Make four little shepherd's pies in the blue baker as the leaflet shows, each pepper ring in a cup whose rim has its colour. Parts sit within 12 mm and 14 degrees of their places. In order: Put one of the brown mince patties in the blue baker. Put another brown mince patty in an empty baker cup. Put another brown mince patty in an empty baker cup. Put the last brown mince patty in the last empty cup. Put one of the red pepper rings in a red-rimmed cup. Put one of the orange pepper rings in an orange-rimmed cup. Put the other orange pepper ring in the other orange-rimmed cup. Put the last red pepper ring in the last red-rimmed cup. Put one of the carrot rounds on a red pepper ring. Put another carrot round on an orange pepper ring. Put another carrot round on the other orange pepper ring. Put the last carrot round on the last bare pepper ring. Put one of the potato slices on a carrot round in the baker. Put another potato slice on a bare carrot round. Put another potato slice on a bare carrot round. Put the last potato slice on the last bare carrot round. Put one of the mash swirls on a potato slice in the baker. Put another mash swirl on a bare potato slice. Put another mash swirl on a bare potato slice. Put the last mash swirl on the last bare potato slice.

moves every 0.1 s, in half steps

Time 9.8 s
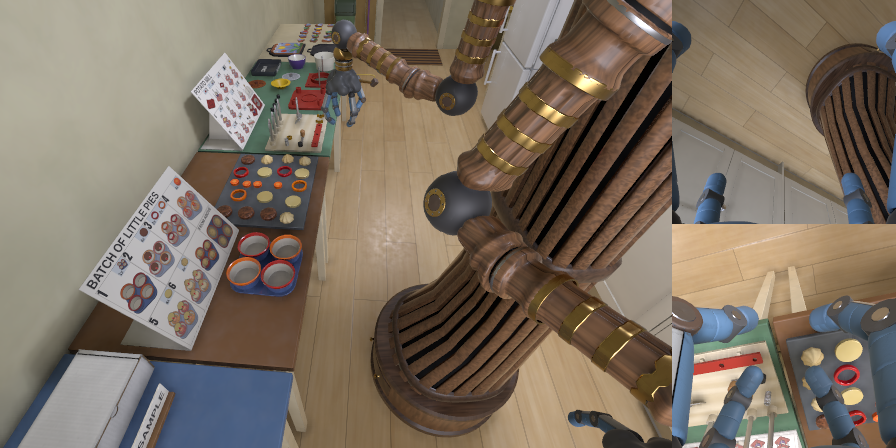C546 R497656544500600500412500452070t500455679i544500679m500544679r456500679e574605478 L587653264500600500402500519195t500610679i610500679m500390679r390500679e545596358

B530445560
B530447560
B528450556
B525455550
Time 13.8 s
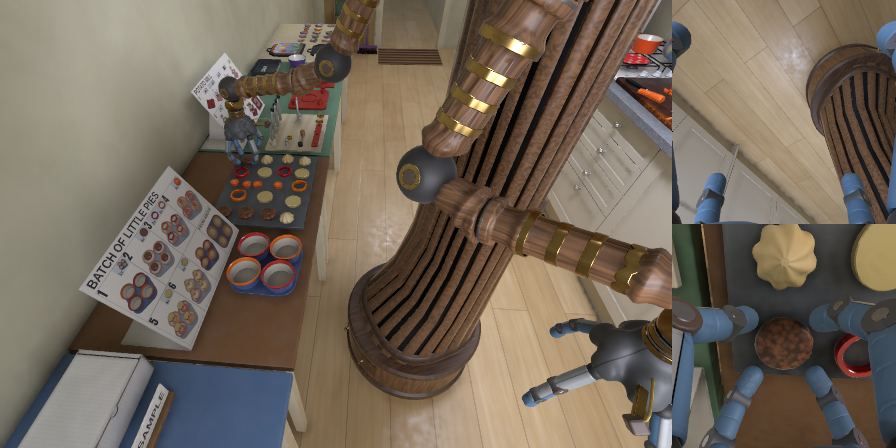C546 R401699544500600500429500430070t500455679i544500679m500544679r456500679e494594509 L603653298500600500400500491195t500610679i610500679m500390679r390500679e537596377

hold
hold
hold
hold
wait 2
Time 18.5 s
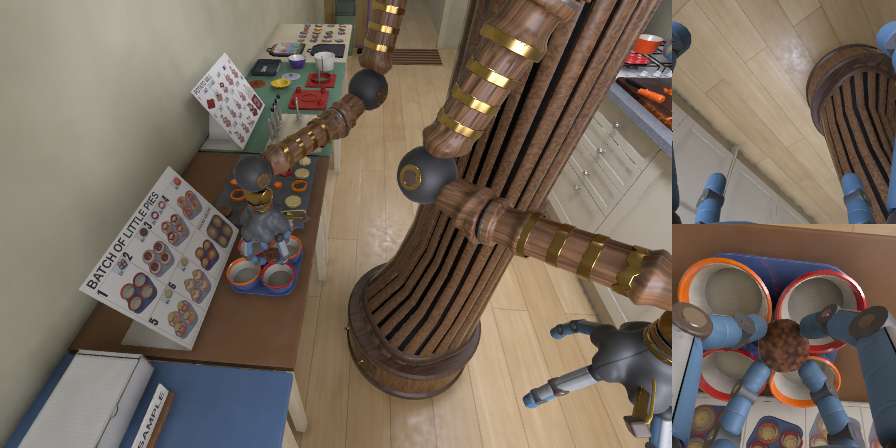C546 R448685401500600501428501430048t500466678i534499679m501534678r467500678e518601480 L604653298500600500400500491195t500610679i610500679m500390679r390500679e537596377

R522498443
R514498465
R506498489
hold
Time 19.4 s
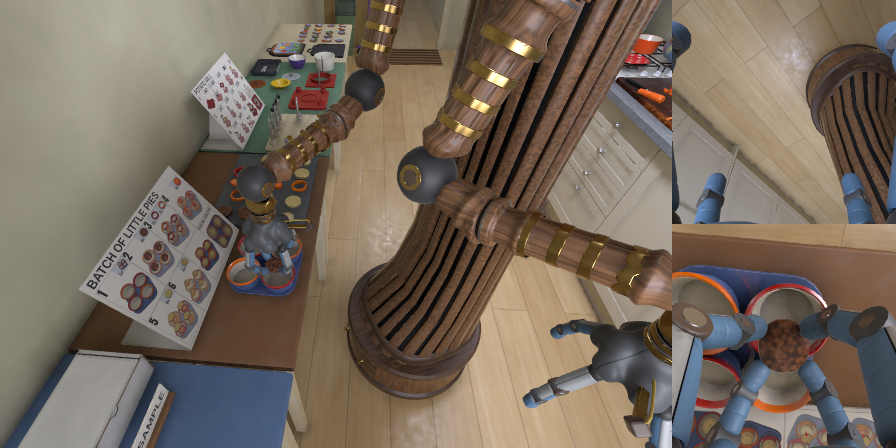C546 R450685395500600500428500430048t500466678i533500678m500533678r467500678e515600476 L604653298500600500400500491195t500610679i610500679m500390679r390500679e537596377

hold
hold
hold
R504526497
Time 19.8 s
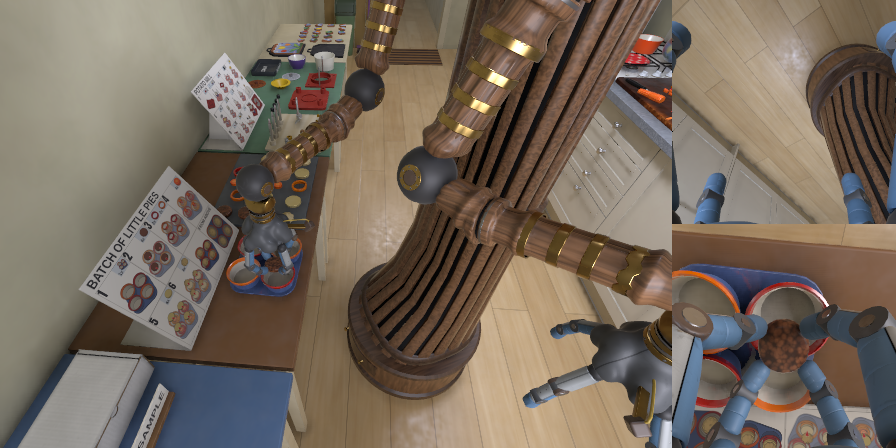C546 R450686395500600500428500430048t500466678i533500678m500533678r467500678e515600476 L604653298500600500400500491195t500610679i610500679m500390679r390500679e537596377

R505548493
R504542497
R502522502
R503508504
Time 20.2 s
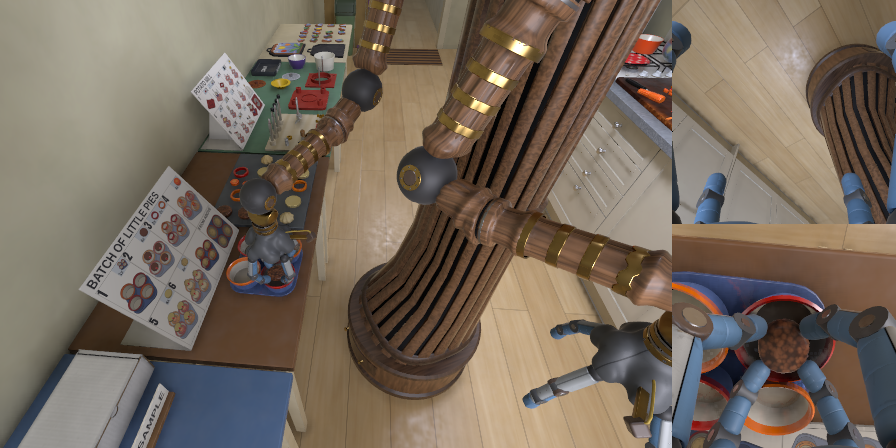C546 R451694394500600500429500430048t500466678i533500678m500533678r467500678e513599474 L603653298500600500400500491195t500610679i610500679m500390679r390500679e537596377

hold
hold
R500498502
Rt500502499i496500498m499496498r504500498
Rt500501500i499500500m500499500r501500500
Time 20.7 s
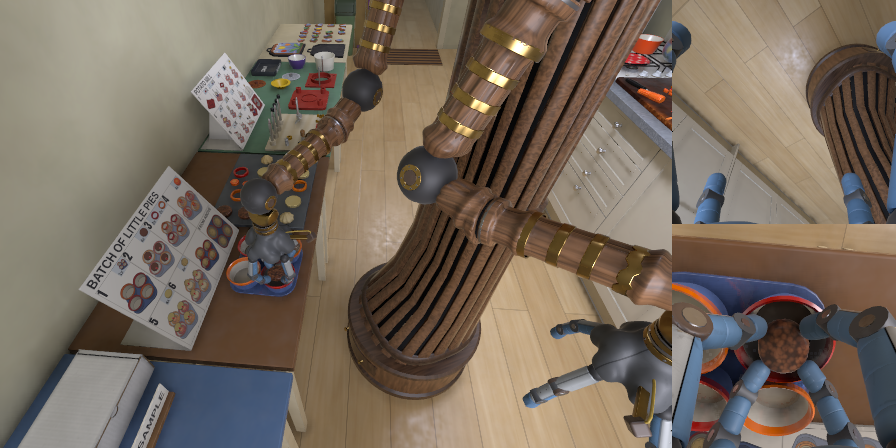C546 R451694394500600500429500430048t500465678i533500678m500533678r466499678e513599474 L604653298500600500400500491195t500610679i610500679m500390679r390500679e537596377

R500496502t500499500i501500500m500501500r499500500
R500492502t500499500i502500500m500501500r499500500
R501490504t500498500i502500500m500502500r498500500
R503486504t500497500i503500500m500502500r498500500
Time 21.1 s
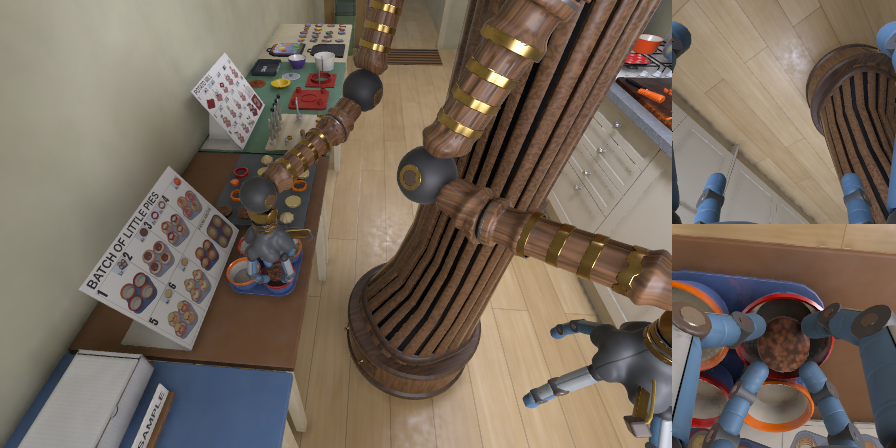C546 R451692394500600500428500430052t500464678i536500679m500535679r465499679e513600474 L604653298500600500400500491195t500610679i610500679m500390679r390500679e537596377

R501482504t500494500i507500500m500507500r493500500
R498474513t500493500i508500500m500509500r492500500
R495468527i507500500
R490476553500502500500r496501500
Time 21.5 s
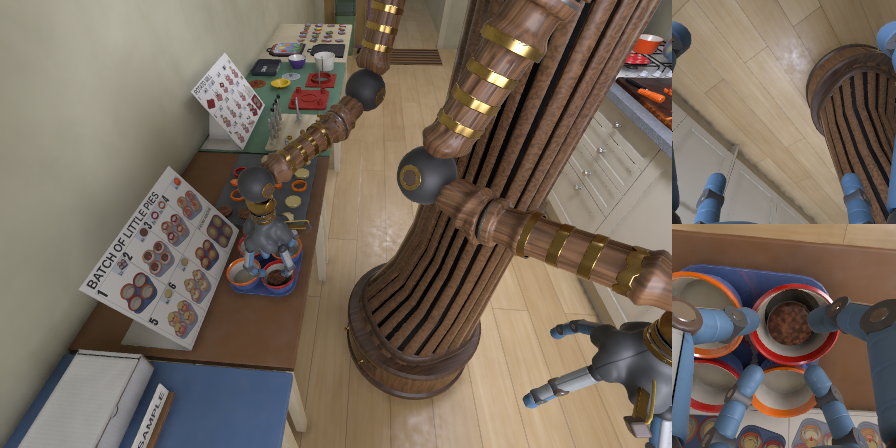C546 R450687398500600500428500430068t500456678i544500679m500544679r457499679e515600477 L604653298500600500400500491195t500610679i610500679m500390679r390500679e537596377

R484490576500506500500t500499501
R479498594500508500500t500499501
R478500598500506500500
R478500598502506500500
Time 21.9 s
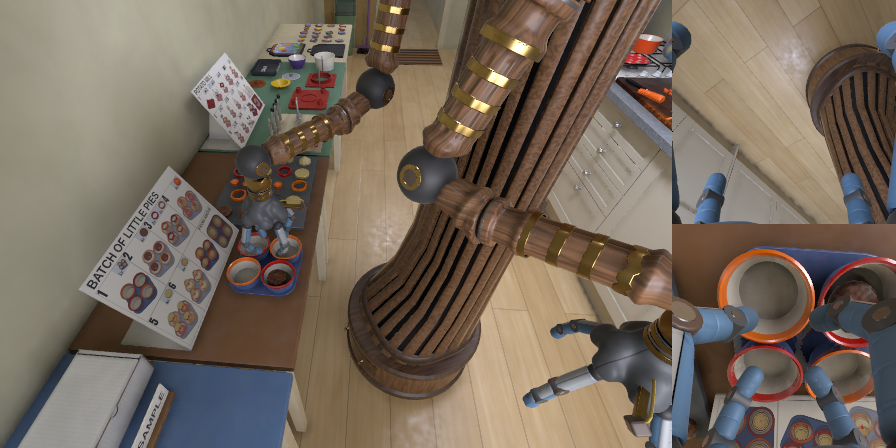C546 R445686418500600499425500434070t500455679i545500679m500544679r456500679e523603485 L604653298500600500400500491195t500610679i610500679m500390679r390500679e537596377

R478500598502508502500
R478500598500508502500
R478500598500506500500
R478504598502506500500
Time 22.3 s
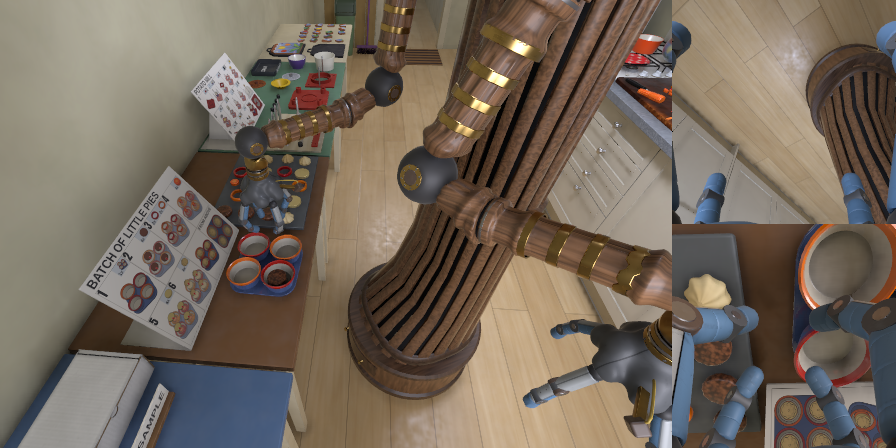C546 R440686439500600499422499438070t500455679i545500679m500545679r456500679e530604490 L604653298500600500400500491195t500610679i610500679m500390679r390500679e537596377

R477508596502508500500
R481512591502508500500
R481512583502506502500
R486512566500506502500
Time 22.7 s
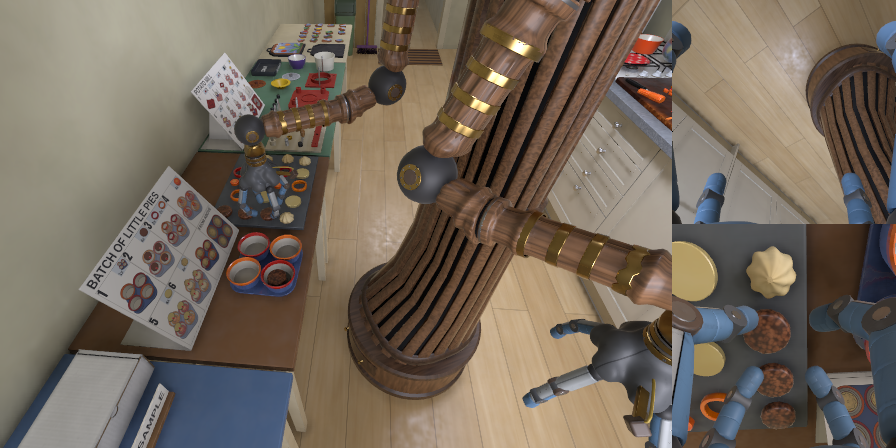C546 R435689458500600500418500442070t500455679i545500679m500545679r456500679e532605493 L604653298500600500400500491195t500610679i610500679m500390679r390500679e537596377

R490510547
R497506525502502500500
R500500508
hold
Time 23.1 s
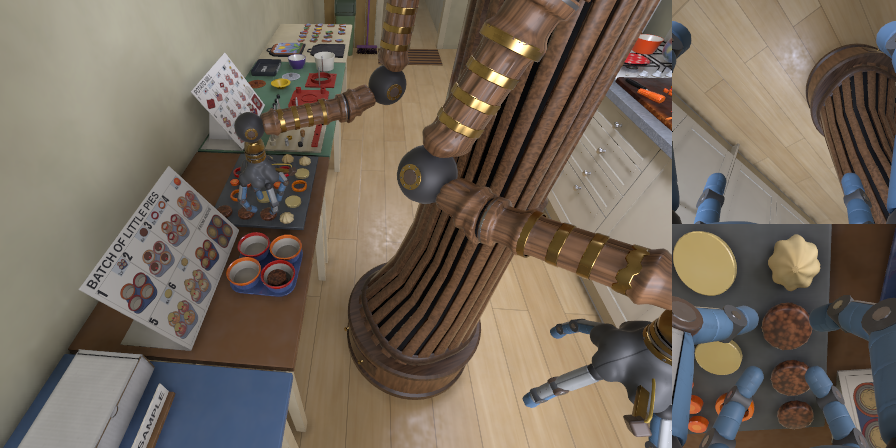C546 R434690463500600500418500443070t500455679i545500679m500545679r456500679e533605493 L604653298500600500400500491195t500610679i610500679m500390679r390500679e537596377

hold
hold
hold
R500518500
R499536496
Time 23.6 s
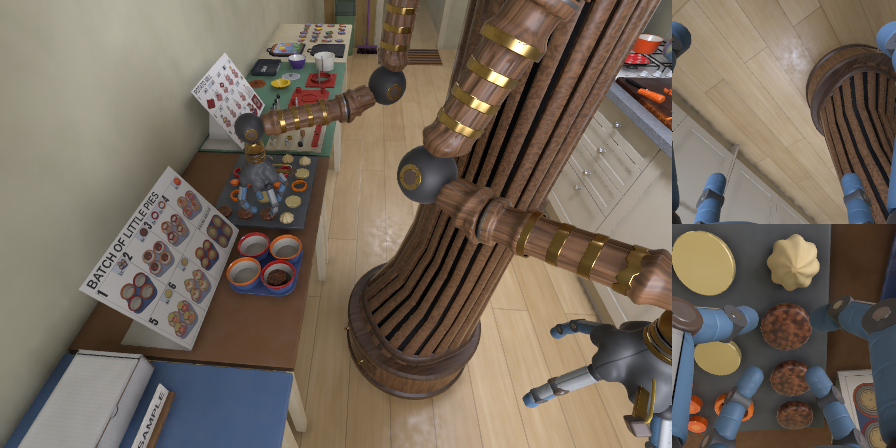C546 R434692462500600500418500443070t500455679i545500679m500545679r456500679e532605493 L604653298500600500400500491195t500610679i610500679m500390679r390500679e537596377

R499542496
R500538500
R502526502
R502514502
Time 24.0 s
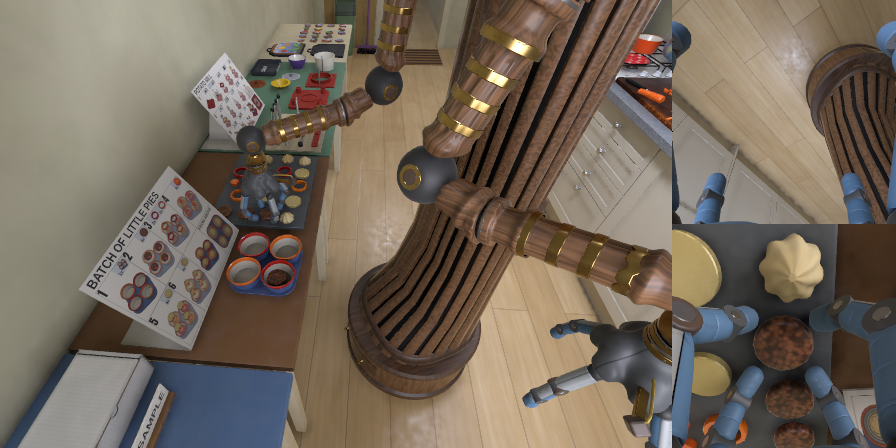C546 R434700462500600500418500443070t500455679i545500679m500545679r456500679e530604493 L603653298500600500400500491195t500610679i610500679m500390679r390500679e537596377

R502506502
hold
hold
hold
Rt500505500i496500500m500496500r504500500
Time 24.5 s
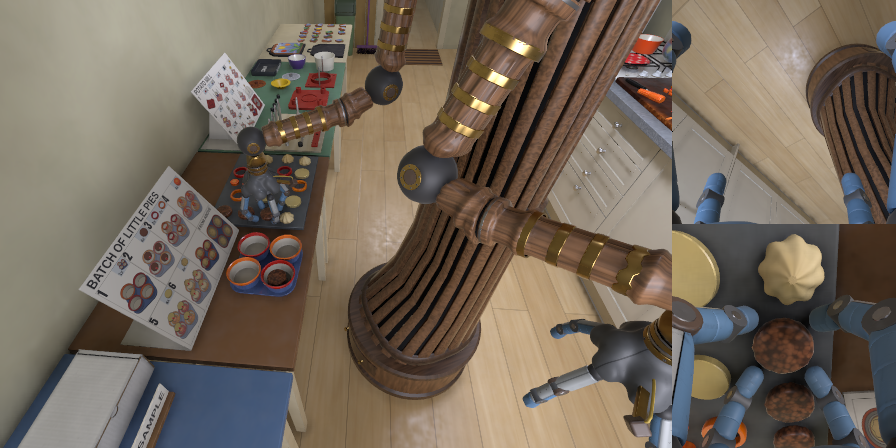C546 R434701462500600500418500443069t500455679i544500678m500544678r456500679e530604493 L604653298500600500400500491195t500610679i610500679m500390679r390500679e537596377

hold
Rt500505500i496500500m500496500r504500500
Rt500505500i496500500m500496500r504500500
Rt500505500i496500500m500496500r504500500
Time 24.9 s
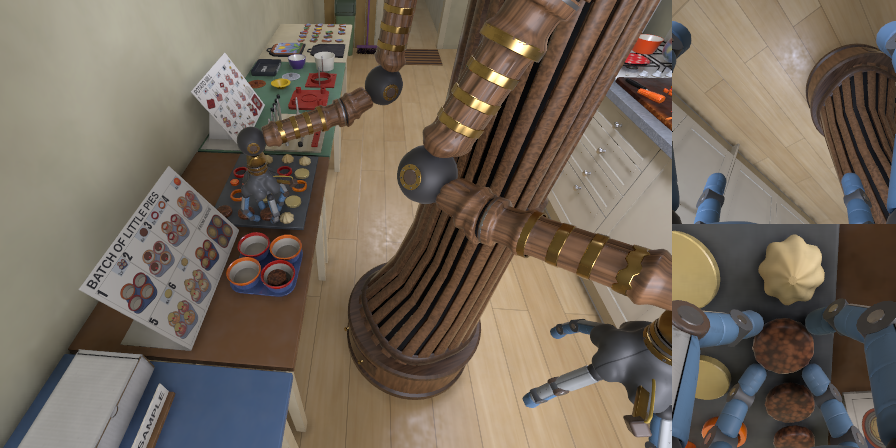C546 R434701462500600500418500443058t500462679i540500678m500539678r461500679e530604493 L604653298500600500400500491195t500610679i610500679m500390679r390500679e537596377

Rt500505500i496500500m500496500r504500500
Rt500505500i496500500m500496500r504500500
Rt500501500i496500500m500501500r504500500
Rt500501499i499500500m500499500r500499500
Rt500504498i495500498m500495498r504500498
Rt500507497i493500497m500491497r507500497
hold
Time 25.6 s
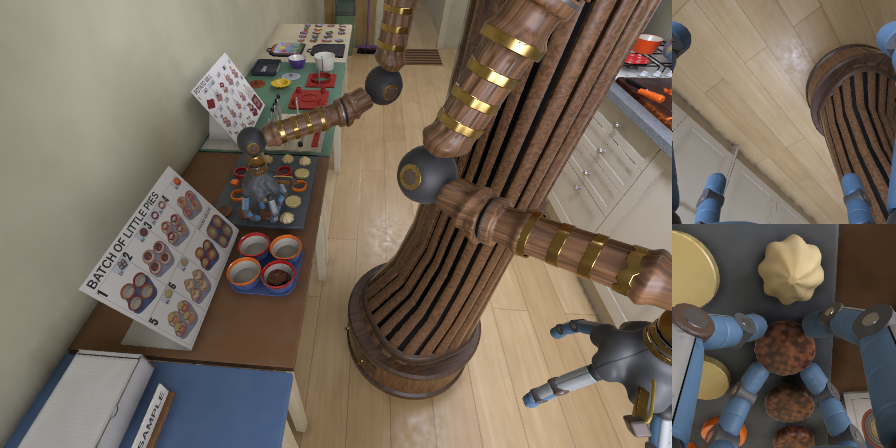C546 R434701462500600500418500443052t500465679i536500678m500537678r464500678e530604493 L604653298500600500400500491195t500610679i610500679m500390679r390500679e537596377

R503496504
R503486504
R500468502
R502448500t500505499
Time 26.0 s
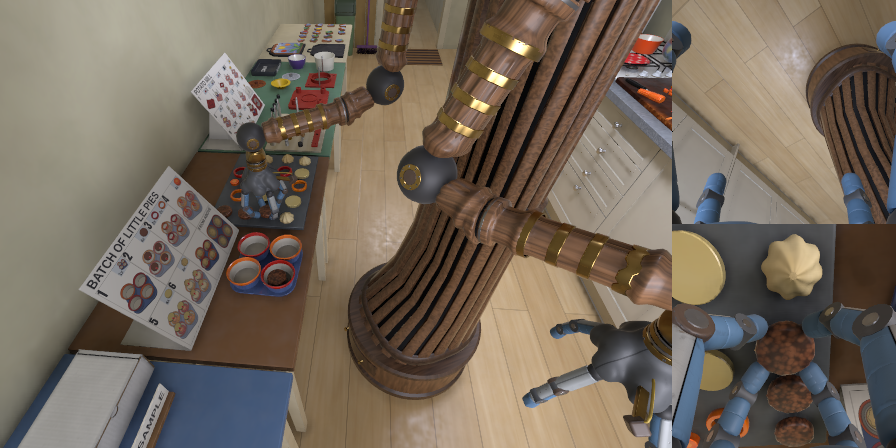C546 R434696462500600500418500443051t500466678i536500678m500536678r465500678e531605493 L603653298500600500400500491195t500610679i610500679m500390679r390500679e537596377

R499438484
R494440458
R491458432
R490482414
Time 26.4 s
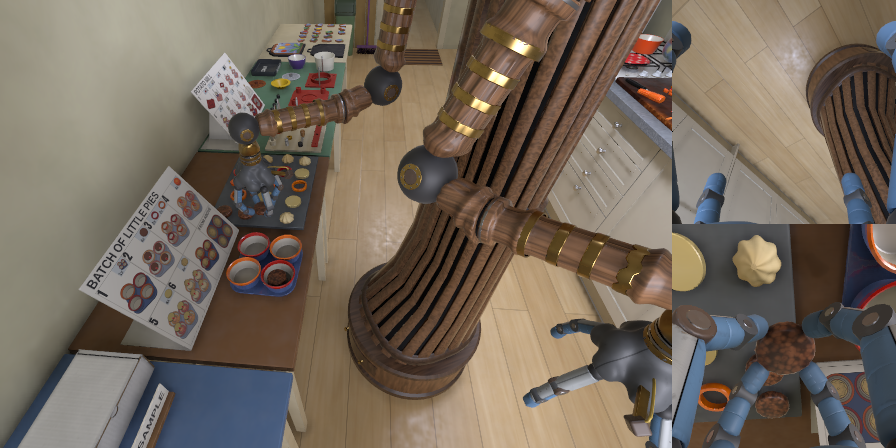C546 R432685451500600500418500443050t500467679i536500678m500536678r465500678e529604492 L604653298500600500400500491195t500610679i610500679m500390679r390500679e537596377

R488498407
R488500405
R490500404
R490498404
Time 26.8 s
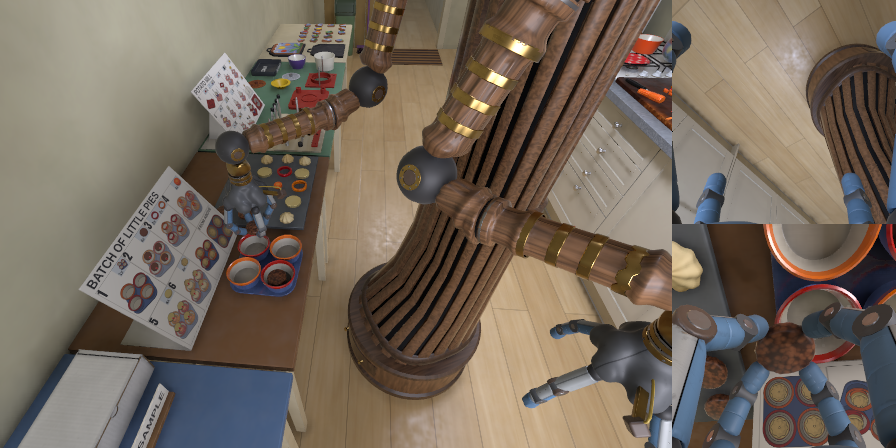C546 R430686429500600501418501443049t500467679i536500678m500535678r465500678e518602485 L603653298500600500400500491195t500610679i610500679m500390679r390500679e537596377

R488498407
R488498407
R491500410
R492500414
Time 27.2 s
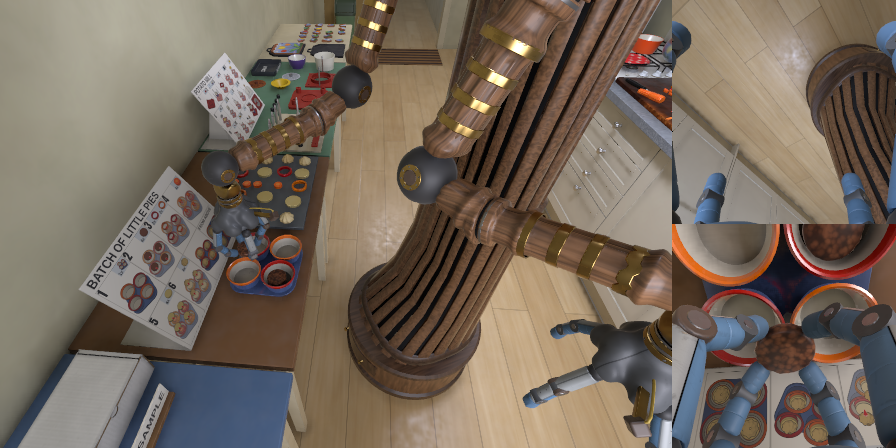C546 R427686408500600501418501443048t500467679i536500678m500535678r465500678e506598476 L604653298500600500400500491195t500610679i610500679m500390679r390500679e537596377

R493498428
R494496446
R496498468
R500498488
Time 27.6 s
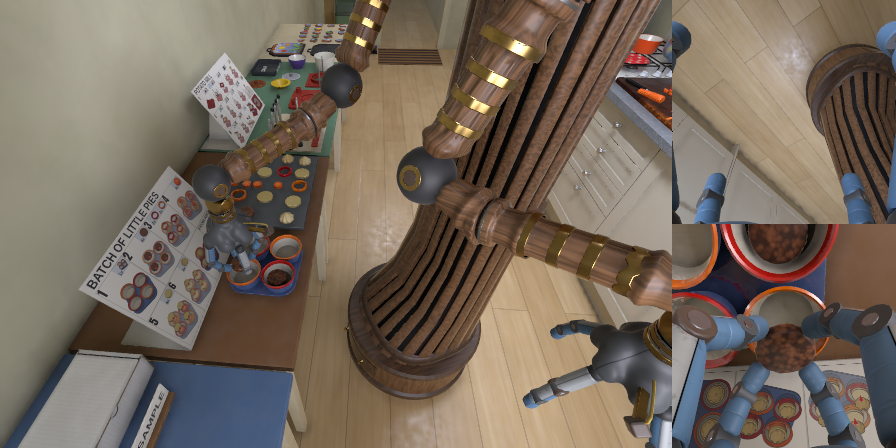C546 R426686397500600501418501443048t500467679i535500678m500535678r465500678e499593468 L604653298500600500400500491195t500610679i610500679m500390679r390500679e537596377

hold
hold
R501498504498500500500m501496499r506500498
R501510504
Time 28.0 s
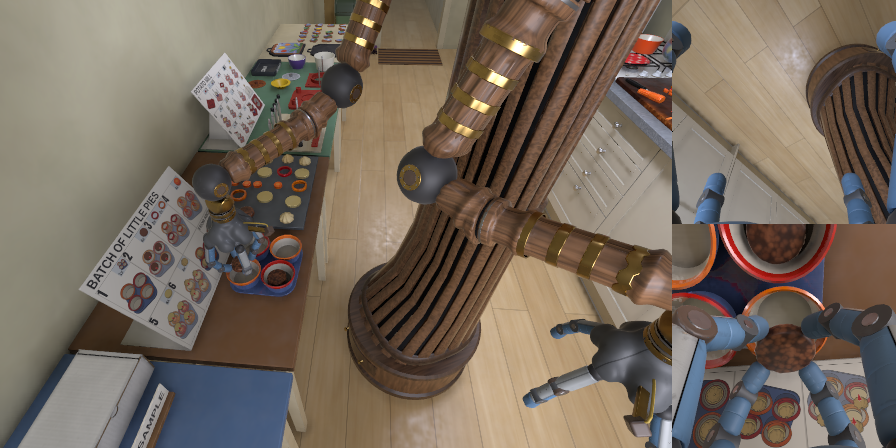C546 R426686397500600500418500443048t500467679i535500678m500535678r466500678e499594468 L604653298500600500400500491195t500610679i610500679m500390679r390500679e537596377

R503532504
R502540502
R502528502
R503514504
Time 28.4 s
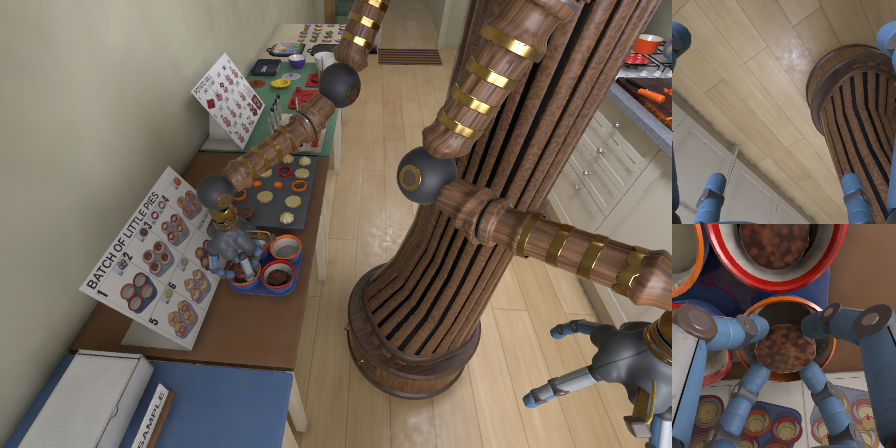C546 R426694397500600500418500443048t500467679i535500678m500535678r466501678e498593466 L604653298500600500400500491195t500610679i610500679m500390679r390500679e537596377

hold
hold
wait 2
R500498502t500502499i497500499m500498499r502500499
R500496502t500499500i499500500m500499500r499500500
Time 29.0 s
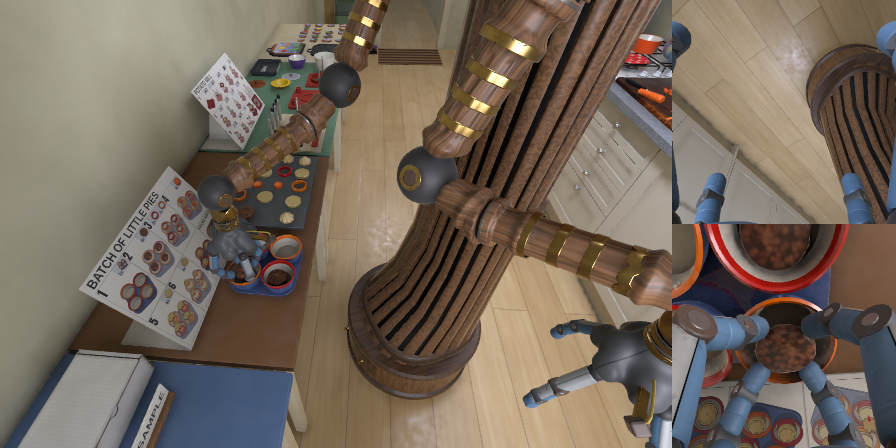C546 R426694397500600500418500443048t500467679i535500678m500535678r466501678e498593467 L604653298500600500400500491195t500610679i610500679m500390679r390500679e537596377

R500492502i501500500m500501500
R502490502t500498500i502500500m500502500r498500500
R502486502t500498500i503500500m500503500r498500500
R501480504t500497500i503500500m500503500r497500500
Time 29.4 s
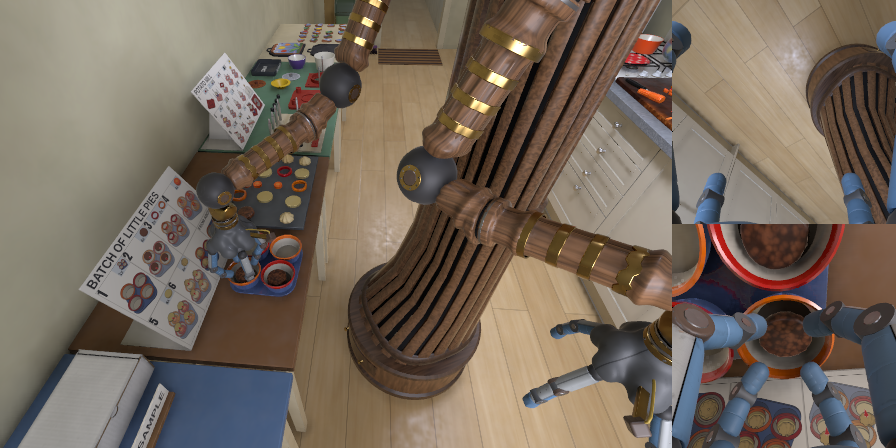C546 R426692397500600500418500443053t500465679i538500678m500538678r464501678e499593467 L604653298500600500400500491195t500610679i610500679m500390679r390500679e537596377

R500472512t500490500i509500500m500508500r491500500
R501468526i507500500r493500500
R498476553500502500500i504500501r494499501
R494488578
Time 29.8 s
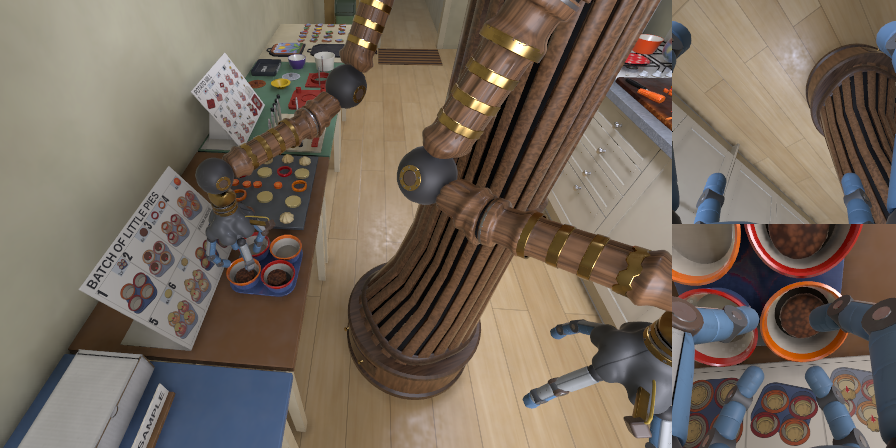C546 R425686405500600500417500444070t500455679i545500679m500545678r456500679e502596472 L604653298500600500400500491195t500610679i610500679m500390679r390500679e537596377

R493496595500504500500
R494500599500504500500
R494500599502504500500
R494500599502504500500
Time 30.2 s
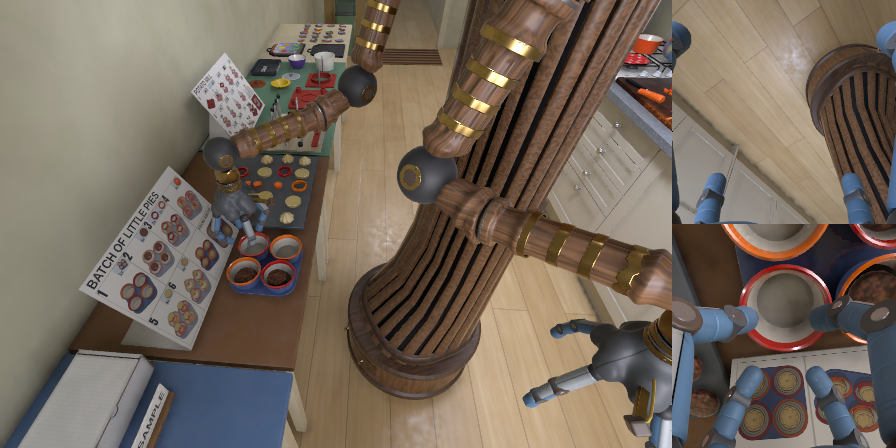C546 R424686426500600500416500446070t500455679i544500679m500545678r456500679e510600481 L604653298500600500400500491195t500610679i610500679m500390679r390500679e538596377

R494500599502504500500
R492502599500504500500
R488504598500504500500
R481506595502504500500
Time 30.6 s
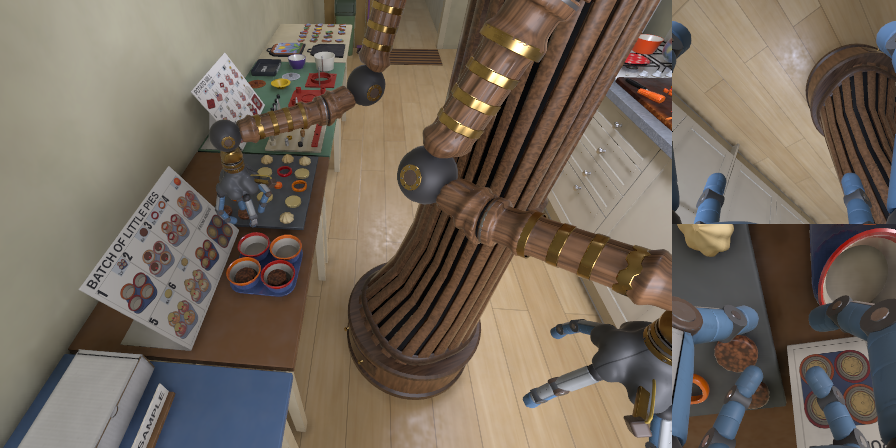C546 R421687448500600499414500449070t500455679i544500679m500545678r456500679e517602488 L604653298500600500400500491195t500610679i610500679m500390679r390500679e538596377

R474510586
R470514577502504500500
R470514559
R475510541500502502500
